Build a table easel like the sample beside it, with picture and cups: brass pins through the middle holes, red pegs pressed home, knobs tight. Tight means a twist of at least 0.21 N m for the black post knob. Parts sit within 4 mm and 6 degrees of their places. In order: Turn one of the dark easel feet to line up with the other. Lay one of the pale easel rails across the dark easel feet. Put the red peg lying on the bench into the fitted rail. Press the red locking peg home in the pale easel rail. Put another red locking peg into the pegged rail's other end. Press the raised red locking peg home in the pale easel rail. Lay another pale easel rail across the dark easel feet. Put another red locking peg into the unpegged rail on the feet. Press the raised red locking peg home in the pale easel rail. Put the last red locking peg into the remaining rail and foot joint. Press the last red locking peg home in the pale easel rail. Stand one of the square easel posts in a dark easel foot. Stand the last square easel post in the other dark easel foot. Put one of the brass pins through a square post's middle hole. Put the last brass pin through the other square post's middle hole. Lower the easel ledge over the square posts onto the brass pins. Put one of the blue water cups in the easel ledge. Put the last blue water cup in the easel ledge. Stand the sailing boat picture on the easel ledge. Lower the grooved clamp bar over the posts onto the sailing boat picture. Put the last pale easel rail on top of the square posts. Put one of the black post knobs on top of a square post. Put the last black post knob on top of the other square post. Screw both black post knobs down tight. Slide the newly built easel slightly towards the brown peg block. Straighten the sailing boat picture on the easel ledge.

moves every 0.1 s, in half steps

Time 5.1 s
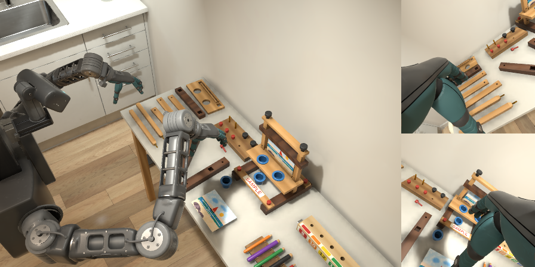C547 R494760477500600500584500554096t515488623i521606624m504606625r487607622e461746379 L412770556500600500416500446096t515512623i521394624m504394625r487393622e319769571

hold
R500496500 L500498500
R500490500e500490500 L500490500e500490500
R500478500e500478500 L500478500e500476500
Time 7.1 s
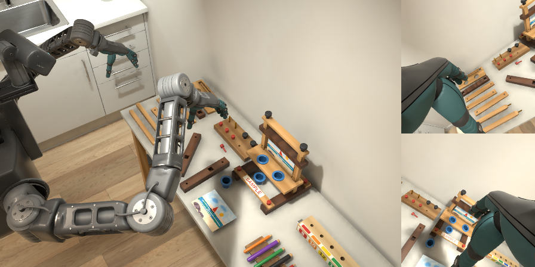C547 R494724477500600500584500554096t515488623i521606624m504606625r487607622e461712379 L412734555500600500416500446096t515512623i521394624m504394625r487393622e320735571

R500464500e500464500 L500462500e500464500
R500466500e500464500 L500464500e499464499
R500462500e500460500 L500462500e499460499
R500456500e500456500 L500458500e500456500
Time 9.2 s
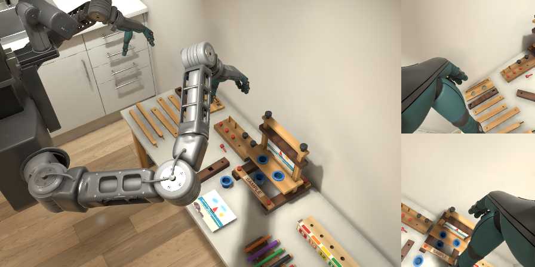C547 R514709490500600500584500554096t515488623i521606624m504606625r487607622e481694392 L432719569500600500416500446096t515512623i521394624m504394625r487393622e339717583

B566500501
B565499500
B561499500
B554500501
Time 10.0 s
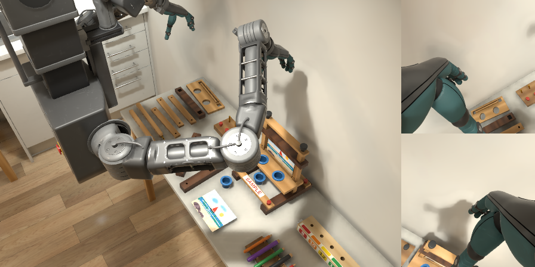C547 R550708514500600500584500554096t515488623i521606624m504606625r487607622e518694416 L469718592500600500416500446096t515512623i521394624m504394625r487393622e375717606

hold
hold
hold
hold
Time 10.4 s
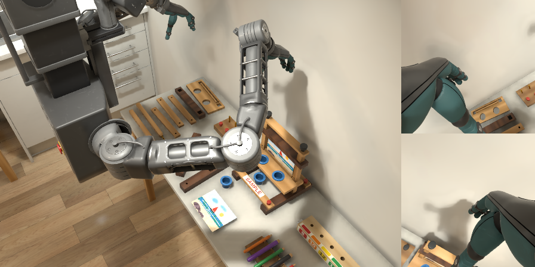C547 R550708514500600500584500554096t515488623i521606624m504606625r487607622e518694416 L469718592500600500416500446096t515512623i521394624m504394625r487393622e375717607

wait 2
Lr500501500
Li501500500m501500500r500518501
Li502500500r501548490
Li502500500m502500500r502562461
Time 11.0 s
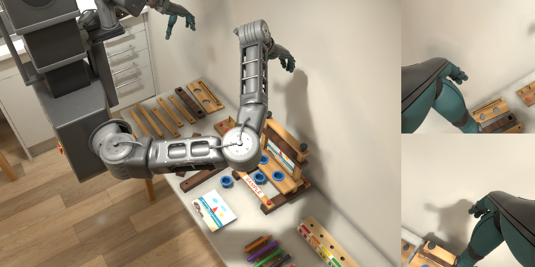C547 R550708514500600500584500554096t515488623i521606624m504606625r487607622e518694416 L469718592500600500416500446096t515512623i522395624m505394625r488417621e376717607

Lr502542450
Lr502515458
Lr501502484
Lr500501494
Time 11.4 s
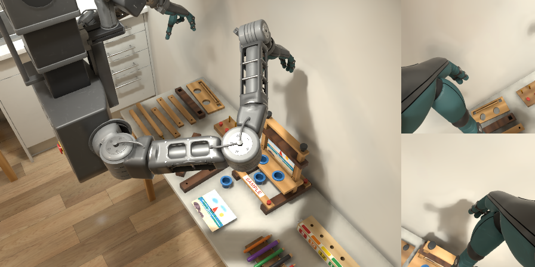C547 R551708514500600500584500554096t515488623i521606624m504606625r487607622e518694416 L469718592500600500416500446096t515512623i523394624m506394625r490460569e376717607

L500502500t500496501i500506501m500505500r500500498
L501514492500504500500t500488501i500515501m500512500
L501530483500508500500t500488501i500514501m500512500
L502556469500512500500t500487500i501511500m500512500r500500499
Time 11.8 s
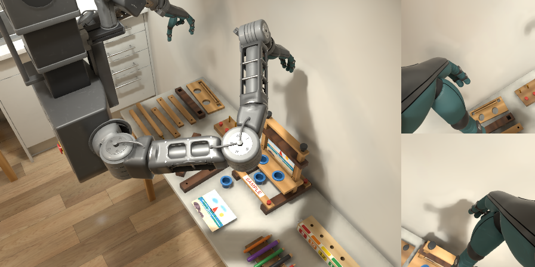C547 R551708514500600500584500554096t515488623i521606624m504606625r487607622e518694416 L469721590500600500415500448080t515502624i523408626m506404625r490460567e375718607

L502580460500518500500t500488500i501511500m500512500
L503594452500522500500t500496500i500499500m500503500
L503596449500522500500t500486500i499506500m500506500r500500499
L503596449500522500500t500497500i500503500r500500501
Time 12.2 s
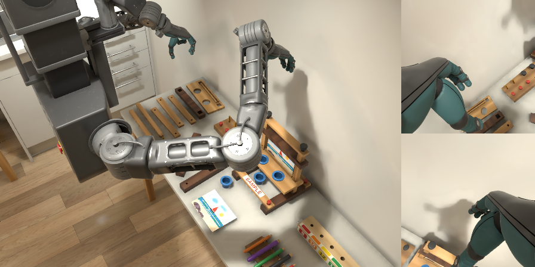C547 R550708514500600500584500554096t515488623i521606624m504606625r487607622e518694416 L470740581500600500408500461062t515491625i524414626m506413625r490460566e369725605

L503594449500522500500t500497500i500503500m500505500r500500501
L503594449500522500500t500490499i500505499m500506499r500500499
L503594449499522499500t502472494i499513498m500513497r500500497
L503596449499522499500t500503500i500499500m500499500r500500499e491528490
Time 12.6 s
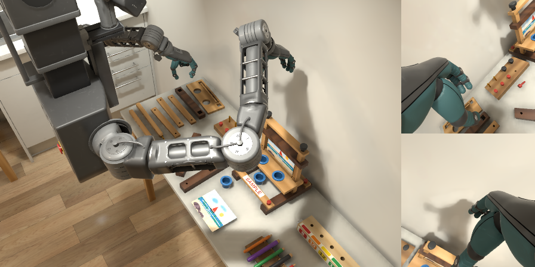C547 R551708514500600500584500554096t515488623i521606624m504606625r487607622e518694416 L470760570500600500403500476037t516475623i523424625m506423624r490460565e367732603

L502596451500522500500i501495500m500495501r500500501
L504594451500522500500
L503594449500522500500i500498500
L503596449500522500500
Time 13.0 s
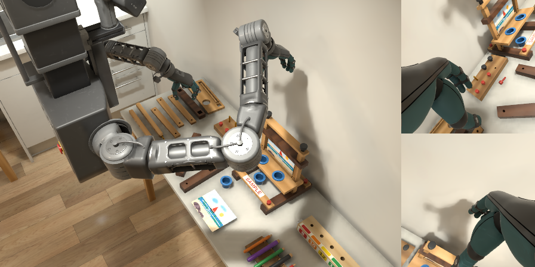C547 R551708514500600500584500554096t515488623i521606624m504606625r487607622e518694416 L471780560500600500400500492054t515487624i524419625m506419625r490460566e366739600

L503596449500522500500
L502596451500522500500
L502594451500522500500
L503594449499522499500
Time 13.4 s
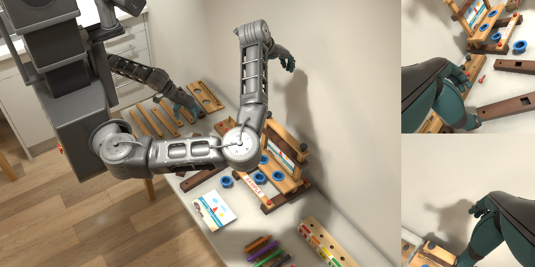C547 R550708514500600500584500554096t515488623i521606624m504606625r487607622e518694416 L471801549499600501400499509054t515488624i524419625m506419625r490460566e368748596

L503594449499522499500
L503594449500522500500e520534477
L503594452500522500500
L504586462500518500500
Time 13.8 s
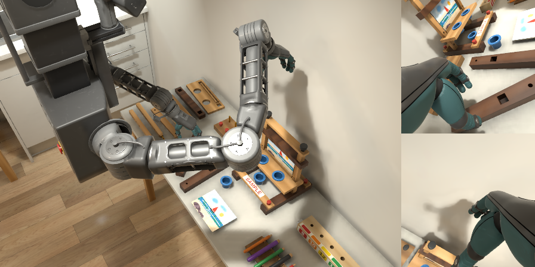C547 R551708514500600500584500554096t515488623i521606624m504606625r487607622e518694416 L472821538500600500403499525054t515488624i524419625m506419625r490460566e372756590

L500574470500512500500
L500552484500506500500
L500530494
L500514500
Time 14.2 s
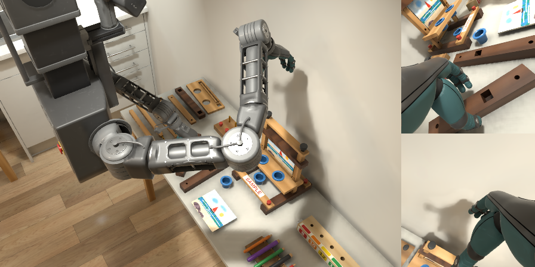C547 R550708514500600500584500554096t515488623i521606624m504606625r487607622e518694416 L472832534499600500405499531054t515488624i524419625m506419625r490460566e374761587

L500504500
hold
hold
hold
L500506500
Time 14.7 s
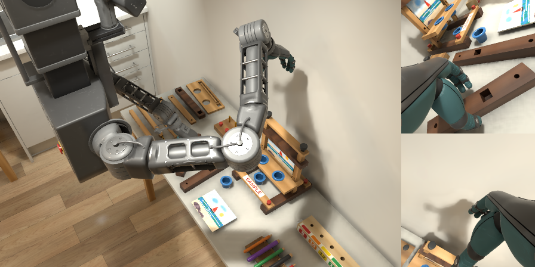C547 R550708514500600500584500554096t515488623i521606624m504606625r487607622e518694416 L472833534499600500405499531054t515488624i524419625m506419625r490460566e374761586

L500512500
L500522500
L501528501
L500524500500502500500
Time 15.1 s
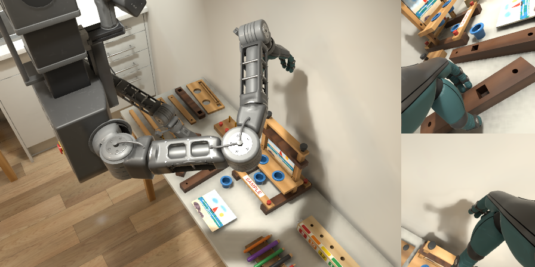C547 R551708514500600500584500554096t515488623i521606624m504606625r487607622e518694416 L472838534499600500405499531054t515488624i524419625m506419625r490460566e375762585

L500516500
hold
hold
hold
Lt500494500i500505500m500505500
